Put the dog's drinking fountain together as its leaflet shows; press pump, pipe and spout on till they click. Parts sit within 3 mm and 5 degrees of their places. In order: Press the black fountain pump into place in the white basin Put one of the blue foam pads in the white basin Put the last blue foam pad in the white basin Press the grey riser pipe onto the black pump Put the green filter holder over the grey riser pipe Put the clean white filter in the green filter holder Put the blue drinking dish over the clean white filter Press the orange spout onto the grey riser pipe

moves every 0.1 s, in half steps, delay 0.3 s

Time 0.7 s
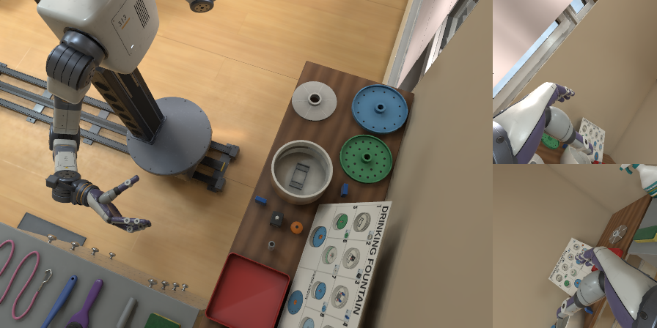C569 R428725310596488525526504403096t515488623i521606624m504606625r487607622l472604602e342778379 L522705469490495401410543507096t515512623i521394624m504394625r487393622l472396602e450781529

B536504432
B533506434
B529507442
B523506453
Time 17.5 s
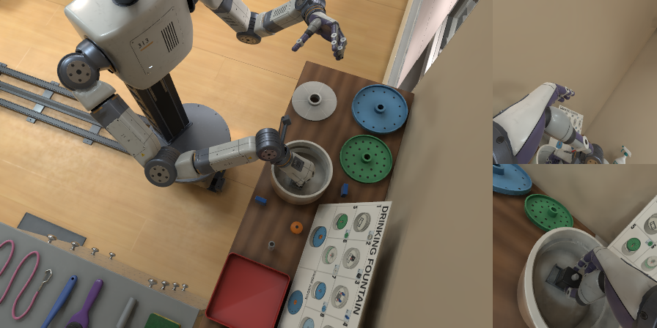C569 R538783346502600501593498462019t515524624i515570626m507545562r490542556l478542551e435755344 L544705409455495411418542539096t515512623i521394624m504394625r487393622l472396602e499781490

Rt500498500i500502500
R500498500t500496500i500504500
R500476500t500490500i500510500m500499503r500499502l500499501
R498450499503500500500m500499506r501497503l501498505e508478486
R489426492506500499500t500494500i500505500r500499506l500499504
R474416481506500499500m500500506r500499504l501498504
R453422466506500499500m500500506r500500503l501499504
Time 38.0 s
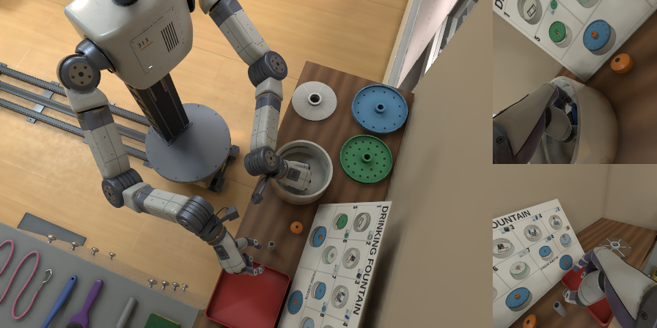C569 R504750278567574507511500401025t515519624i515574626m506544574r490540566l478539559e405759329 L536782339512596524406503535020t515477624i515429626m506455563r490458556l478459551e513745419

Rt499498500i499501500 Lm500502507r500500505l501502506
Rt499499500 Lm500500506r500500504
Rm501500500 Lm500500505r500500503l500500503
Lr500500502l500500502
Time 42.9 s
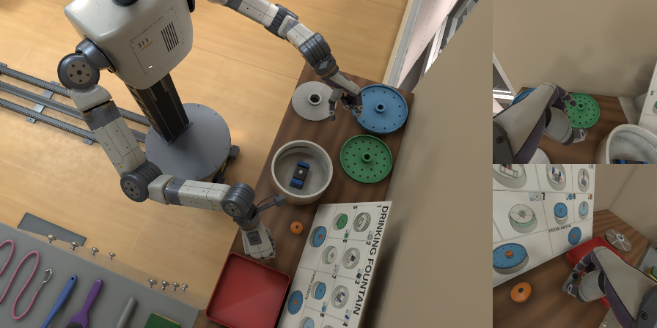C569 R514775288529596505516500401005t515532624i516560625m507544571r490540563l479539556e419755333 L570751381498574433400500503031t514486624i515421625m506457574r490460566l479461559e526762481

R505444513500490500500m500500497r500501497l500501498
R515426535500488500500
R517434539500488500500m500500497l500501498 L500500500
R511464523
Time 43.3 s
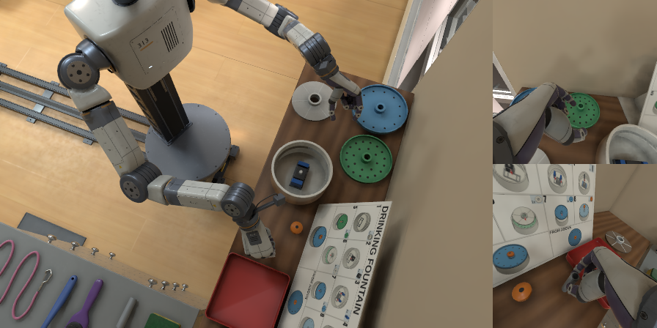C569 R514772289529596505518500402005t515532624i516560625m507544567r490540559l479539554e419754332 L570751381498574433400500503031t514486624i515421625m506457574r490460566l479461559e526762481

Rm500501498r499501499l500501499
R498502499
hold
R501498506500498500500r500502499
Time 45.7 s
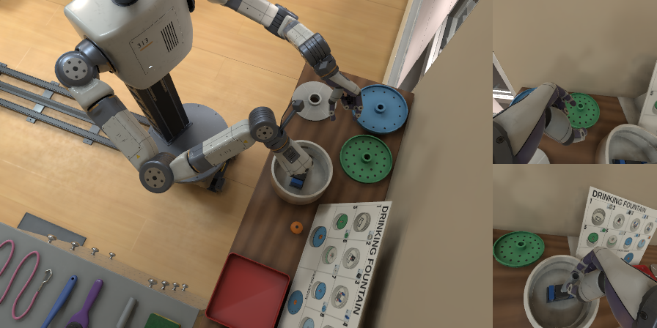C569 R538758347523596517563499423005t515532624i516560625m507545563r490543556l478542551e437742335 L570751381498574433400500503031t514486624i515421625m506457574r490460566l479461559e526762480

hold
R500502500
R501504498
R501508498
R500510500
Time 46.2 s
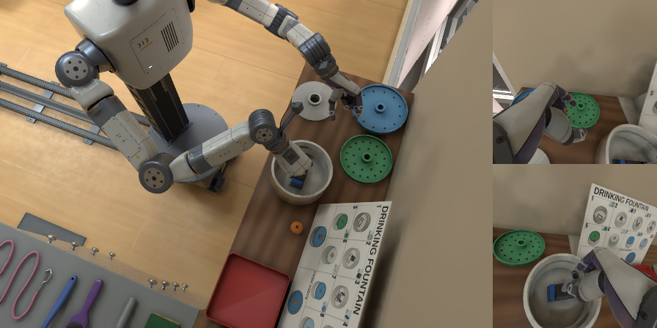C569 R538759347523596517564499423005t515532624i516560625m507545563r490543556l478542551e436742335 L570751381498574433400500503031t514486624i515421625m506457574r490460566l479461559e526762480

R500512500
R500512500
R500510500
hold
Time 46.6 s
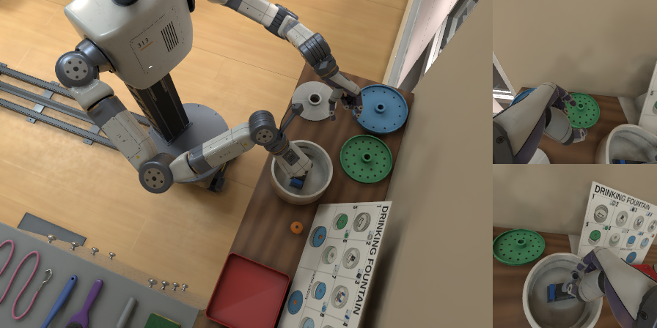C569 R538760346523596517564499423005t515532624i516560625m507545563r490543556l478542551e436743335 L570751381498574433400500503031t514486624i515421625m506457574r490460566l479461559e526762480

hold
Rt503516495
hold
R500502500
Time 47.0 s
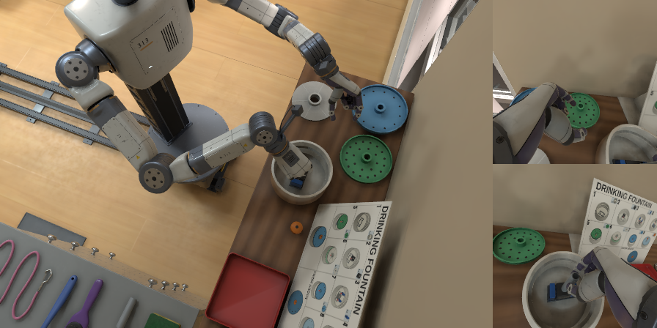C569 R538762346523596517563499423005t515532624i516560625m507545563r490543556l478542551e435744336 L570751381498574433400500503031t514486624i515421625m506457574r490460566l479461559e526762480

R500508500
R500512500
R500512500
R500512500
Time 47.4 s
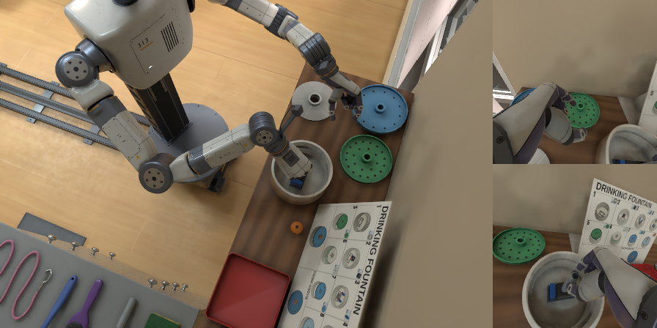C569 R538763346523596517564499423005t516532624i516560625m507545563r490543556l478542551e435744336 L570751381498574433400500503031t514486624i515421625m506457574r490460566l479461559e526762480

hold
hold
hold
R500504500
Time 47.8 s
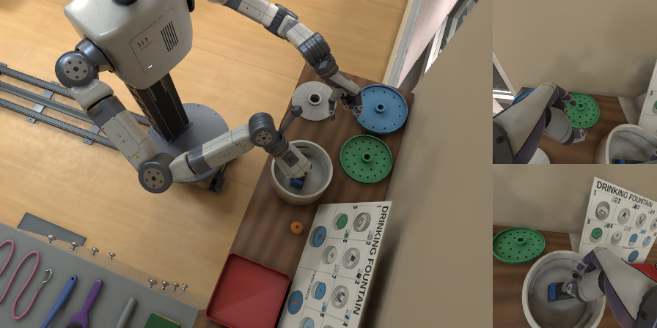C569 R539763346523596517564499423005t516532624i516560625m507545563r490543556l478542551e435745336 L570751381498574433400500503031t514486624i515421625m506457574r490460566l479461559e526762480

R500500500
R500498500
R500496500
R500496500
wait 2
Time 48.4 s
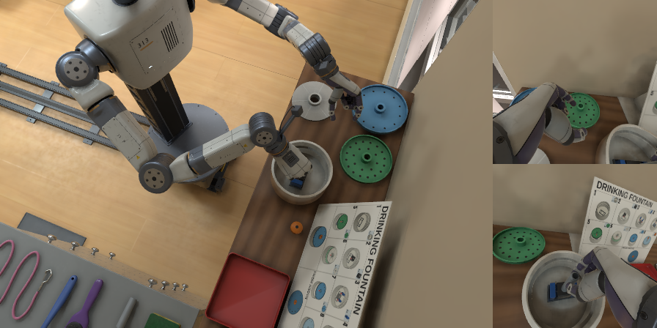C569 R538763346523596517563499423005t516532624i516560625m507545563r490543556l478542551e435744336 L570751381498574433400500503031t514486624i515421625m506457574r490460566l479461559e526762480

R500500500t500508498i501492498 Lt500499500i500501500
R500502500t501500500i500499500
Rt500498500i500502500
R500498500t500496500i499504500 L501502498
R500478500502504497500t500492500i500509500m500500502r500499502l500499501 L514514490502496501500
R498450496504508491500i500509500m500500504r500497503l500499504 L528528481503494500500
R492428480509514484500t500496500i500505500m499500505r500498506l500499503e493482483 L543544467504492501500
R487424459511518481500m499500506r500499504l501499505 L553556459507488500500
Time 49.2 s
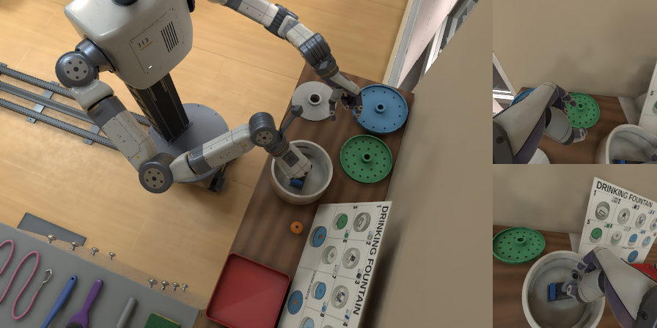C569 R538762346523596517563499423010t516529624i515563625m507545563r490543556l478542551e435744336 L571751381498575433400500503030t515485624i515422625m506457574r490460566l479461559e526762480

R480442432514518480500m499500506l501499504 L560562454507486500500
R476466409514518480500m500500503r500500502l501499504 L562566454507486500500
R473490397512520479500m500500502r500500502l500500502 L561566455507488500500
R470504393512520479500m500500502r500500502l500500502 L557566457506488499500
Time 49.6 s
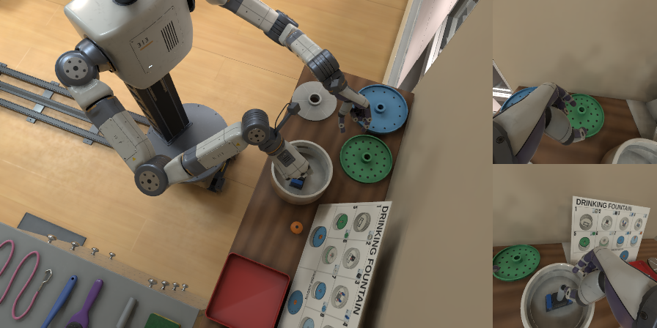C569 R537748341536591520555497416019t516523624i515570626m506545569r490540562l478540556e434742333 L580761374502577436400499496030t515485624i515422625m506457574r490460566l479461559e526762474

R471512396512520479500r500500502 L545560468506488499500
R473516403512518479500r500500502e446520483 L529550479506490499500
R478524423510516483500m500499501 L514530490
R484528447508514486500r500500501
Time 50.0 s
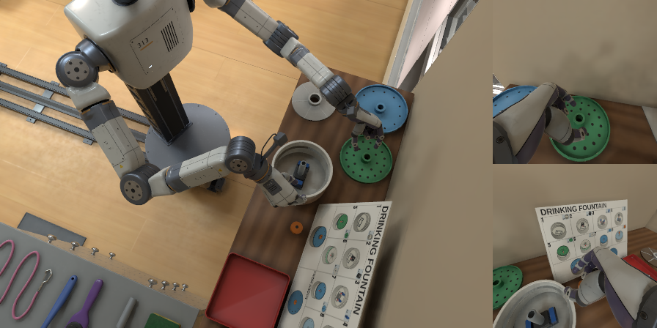C569 R532746320551583522542498409019t516523624i515570626m506544573r490540564l478539559e424745328 L592775365507580440401499488030t515485624i515422625m506457574r490460566l479461559e525761462

R492520473
hold
hold
hold
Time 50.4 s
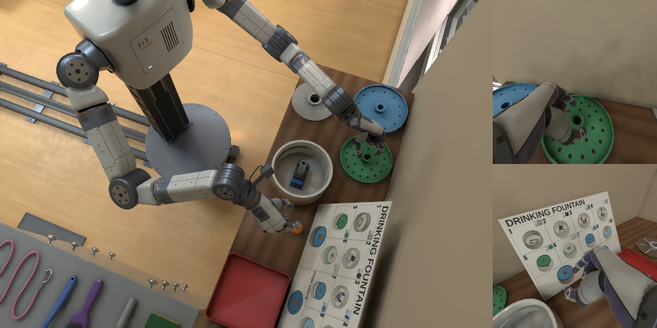C569 R528750306563575521532500405019t516523624i515570626m506544574r490540566l478539560e414749326 L595780363509581442401500484030t515485624i515422625m506457574r490460566l479461559e524761457

L501520498500498500500
L501540498
L500546500e494510505
L502534501
L502518501
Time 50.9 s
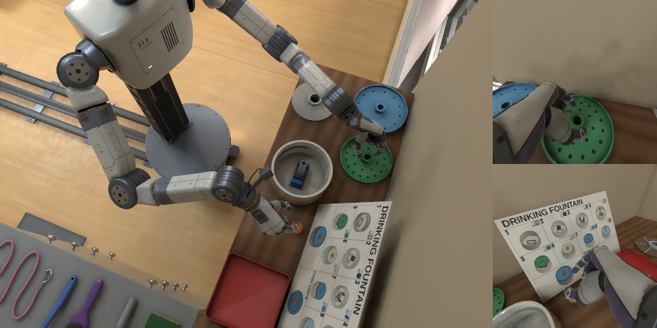C569 R528751305563575521532500405019t516523624i515570626m506543574r490540566l478539560e414750326 L595781363509581442401500484030t515485624i515422625m506457574r490460566l479461559e524761457

hold
hold
hold
Lt500488500i500512500
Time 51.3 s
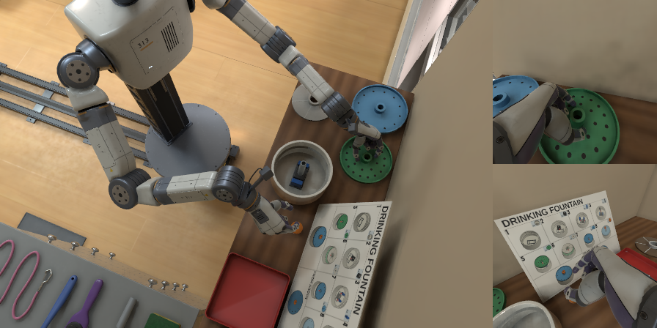C569 R528751305563575521532500405019t516523624i515570626m506543574r490540566l478539560e414750326 L595788363510581442401500483030t515485624i515422625m506457574r490460566l479461559e523763457

hold
Lt501489500i501512500
Lt500502500i500504500
Lt501496499i501508498
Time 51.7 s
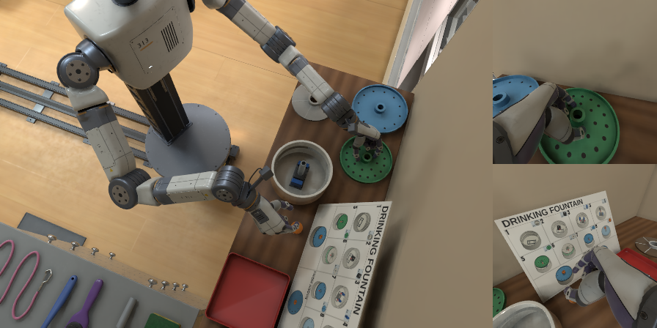C569 R528751305563575521532500405019t516523624i515570626m506543574r490540566l478539560e414750326 L595788363510581442401500483022t514479624i515428626m506457574r490460566l479461559e523763457

Lt501488497i502513496m500500497r500500497l500500497
Lt502481495i503516495
Lm500500497r500500497
Lt502481495i502516495m500500497r500500497l501499498
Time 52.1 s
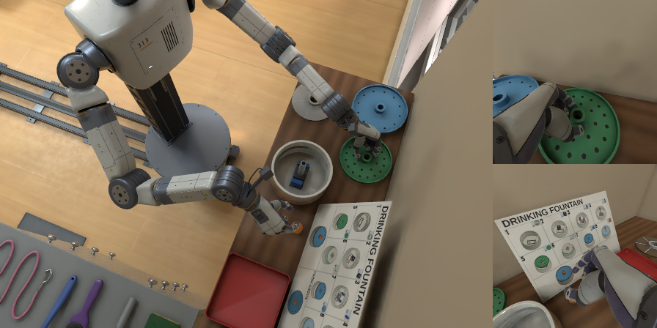C569 R528751305563575521532500405019t516523624i515570626m506543574r490540566l478539560e414750326 L595788363510581442401500483017t515478625i515434626m507457574r490460566l479461559e523763457

Lt501487497i501512497m500500497l501499498
L500488500t501492499i500507498m500500497r500500497l501499498
L500470500498502499500m500500497r500499497l500500498
L498442499498506499500m500500497l500500498
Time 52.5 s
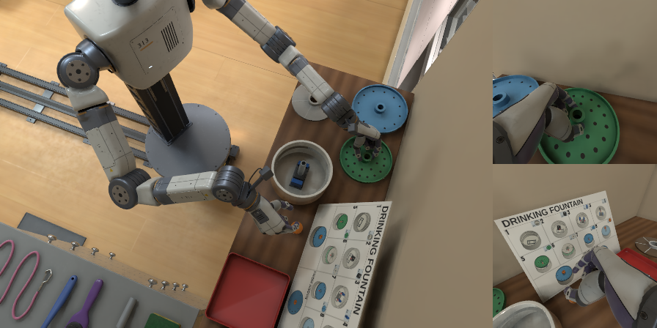C569 R528751305563575521532500405019t516523624i515570626m506543574r490540566l478539560e414750326 L595788363510581442401500483015t515476624i516434625m507457570r490460562l479460556e523763457

L493420500500508500500i501508498m500500497r500499498l500500498
L491426499t501490498i501510498m500499498r500499498l500499498
L496462499t501488497i501512497m500499498
L500490500500502500500t502486497i502513497r500499499
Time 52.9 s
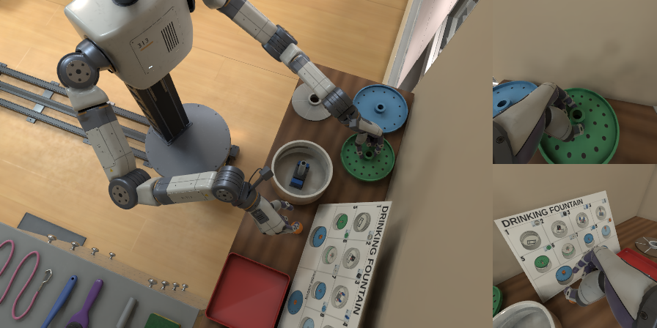C569 R528751305563575521532500405019t516523624i515570626m506543574r490540566l478539560e414750326 L595780363509581441401500486016t515476624i515433625m507456566r490459559l479459553e524762458

Lt501485496i502515496m500499499r500499499
Lt502483496i503517495
L496494499i503518495r499499499
L480466493500502500500
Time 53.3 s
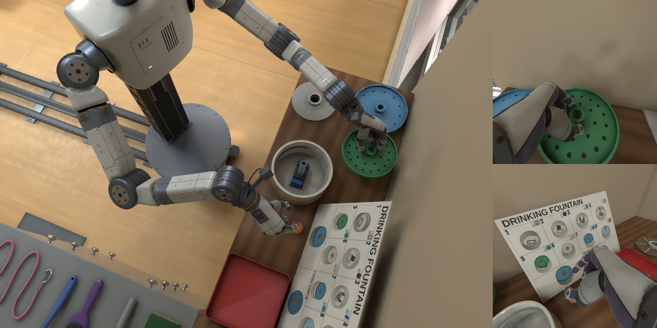C569 R528751305563575521532500405019t516523624i515570626m506543574r490540566l478539560e414750326 L594773363507581441401500488016t515476624i515433625m507455563r490458557l478459551e526759457

L460436487500506500500e510486497
L435422481500508500500e509486494
L419428477500510500500
L409434472500510500500
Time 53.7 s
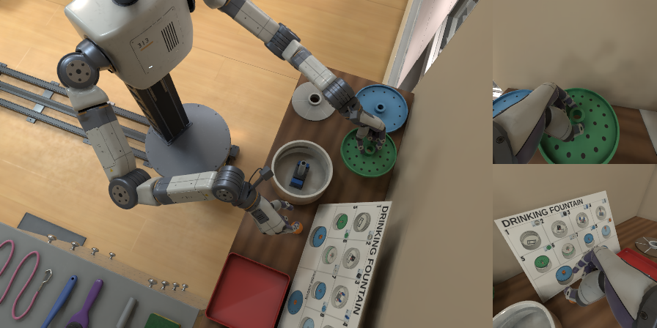C569 R528751305563575521532500405019t516523624i515570626m506543574r490540566l478539560e414750326 L590766361506581441401500490016t515476624i516434626m507455563r489457556l478458551e527758457

L409438472502510501500
L408438471502508501500
L405438472500510500500
L403440471500510500500
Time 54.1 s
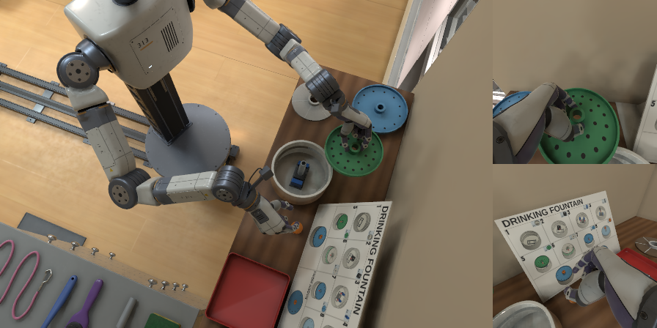C569 R528751305563575521532500405019t516523624i515570626m506543574r490540566l478539560e414750326 L575754357503581441400501495016t515476624i516434626m507455563r489457556l478458551e527757455

L405444472500510500500e494484457
L405468472500508500500e488492462
L409500472500508500500
L439538482500508500500
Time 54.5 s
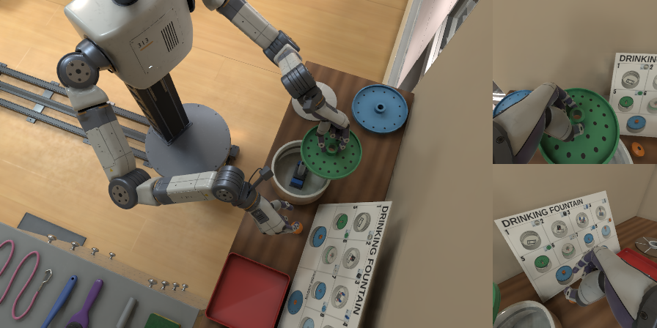C569 R528751305563575521532500405019t516523624i515570626m506543574r490540566l478539560e414750326 L555741352500581441400501502016t515476624i516434626m507455563r489457556l478458551e525756447

L471560492500508500500
L491562499502506501500
L498548499
L500526500500502500500
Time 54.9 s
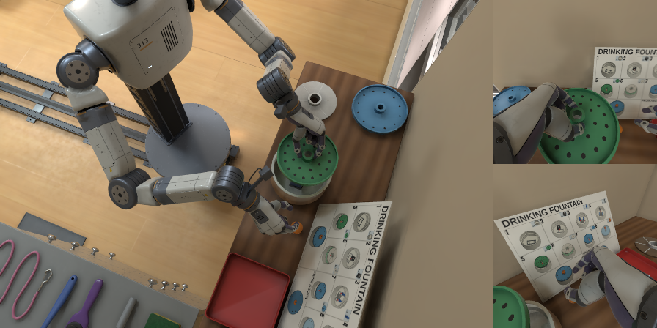C569 R528751305563575521532500405019t516523624i515570626m506543574r490540566l478539560e414750326 L540744347497581441400501507016t515476624i516434626m507455563r489457556l478458551e521757442

L500508500
hold
hold
L502504501500500503500
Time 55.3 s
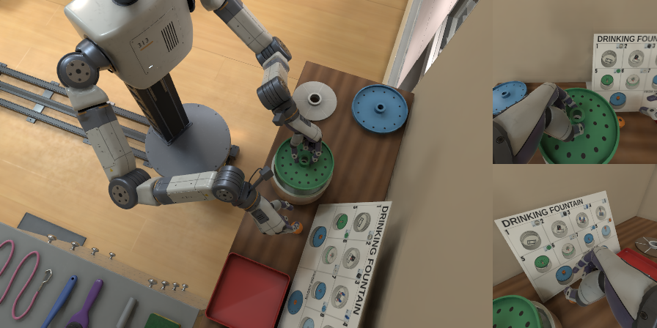C569 R528751305563575521532500405019t516523624i515570626m506543574r490540566l478539560e414750326 L539752347495581441400501510016t515476624i516434626m507455563r489457556l478458551e519762446

L502508501
L500512500502500501500
L500514500
L500520500
L500526500e500508514
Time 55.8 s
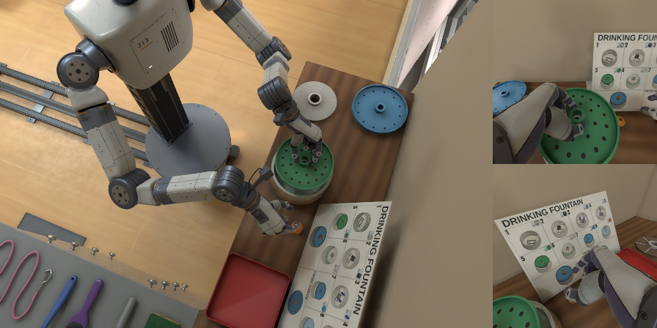C569 R528751305563575521532500405019t516523624i515570626m506543574r490540566l478539560e414750326 L539753347494581442400500510016t515476624i516434626m507455563r489457556l478458551e519763446

L500536500
L500542500
L499538502
L499530502
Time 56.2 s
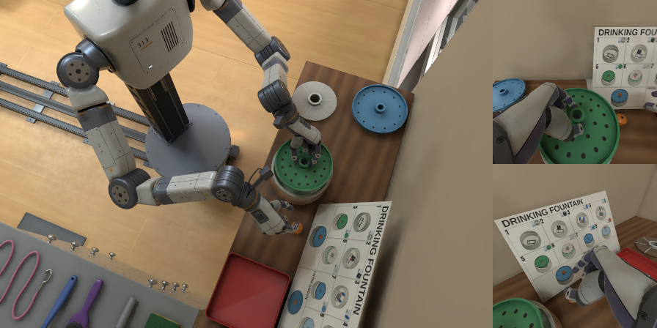C569 R528751305563575521532500405019t516523624i515570626m506543574r490540566l478539560e414750326 L539758347494581442400500510016t515476624i516434626m507455563r489457556l478458551e518764449

L500532500
L500536500
L500536500
L500528500
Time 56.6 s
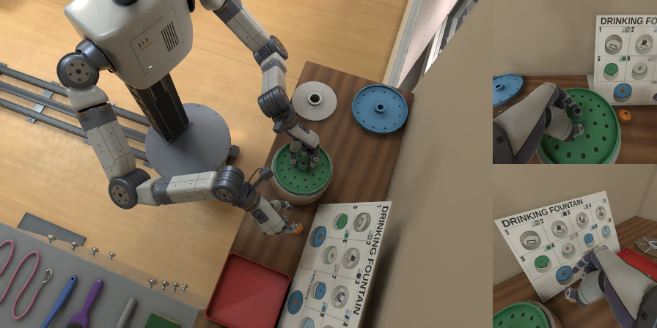C569 R528751305563575521532500405019t516523624i515570626m506543574r490540566l478539560e414750326 L539765347494581442400500510016t515476624i516434626m507455563r489457556l478458551e516767451

L500516500
hold
hold
Lt501487497i501513497
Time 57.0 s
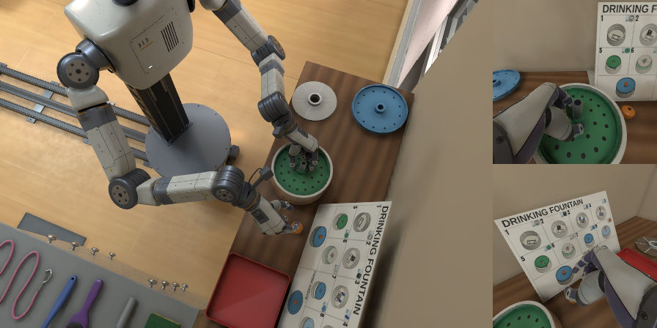C569 R528751305563575521532500405019t516523624i515570626m506543574r490540566l478539560e414750326 L539771347494581442400500510016t515476624i516434626m507455563r489457556l478458551e514769453

Lt500495499i500504499
Lt500501500i500499500
Lt500503500i500497500
Lt500505500i500496500
Lt500517499i500482499m500501505r500500503l500501502
Lt500515500m500500506r500501504l501502506
Lt500510500m500500506r500502507l500501504
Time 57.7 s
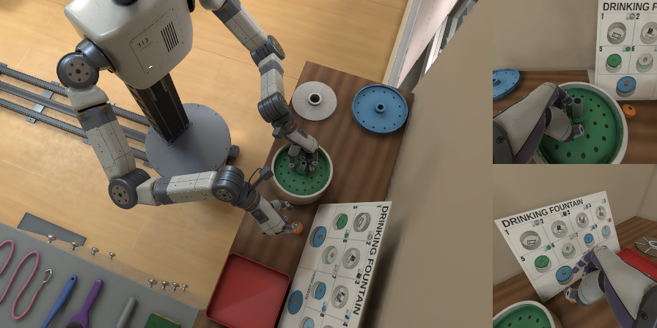C569 R528751305563575521532500405019t516523624i515570626m506543574r490540566l478539560e414750326 L539772347494581442400500510020t515478624i515431626m507455563r489457556l478458551e514770453

Lt500502500i500497500m500500506
Lr500499503l500500502
Lm499501504r500500502
Lr500500502
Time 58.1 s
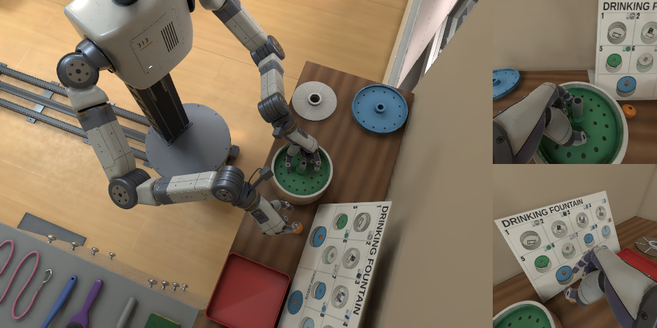C569 R528751305563575521532500405019t516523624i515570626m506543574r490540566l478539560e414750326 L539772347494581442400500510043t515493624i515414625m507455569r490459562l478460556e514770453

L500496500r500501502l501500502
L500476500
L502454504e517482490
L505436521l500501501e526478499
L510430544
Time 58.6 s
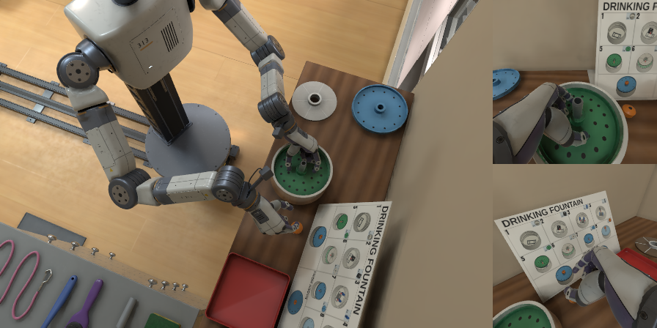C569 R528751305563575521532500405019t516523624i515570626m506543574r490540566l478539560e414750326 L539772347494581442400500510042t515492624i515414625m506456574r490459565l478460558e514770453

L517456573
L522488594
L522518604
L522528604e501510613
